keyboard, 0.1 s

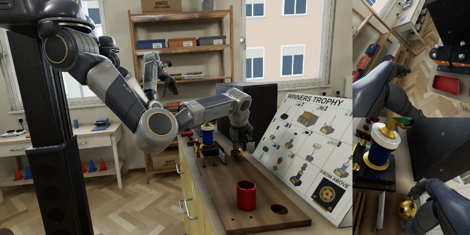R 218 297 742, -1 100 0, 40 0 92, 57, tips 15 11 124, 24 82 125, 6 83 125, -10 40 66, -22 39 60. L -42 101 1202, 0 100 0, -64 0 -77, 96, tips 15 12 123, 21 -106 124, 4 -106 125, -13 -107 122, -28 -104 102. Base. Camera 361, -1 20 98, 100 7 0

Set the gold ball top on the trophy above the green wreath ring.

R> f2 x8 thumb 0 1 0 index 0 -2 0 middle 0 -2 0
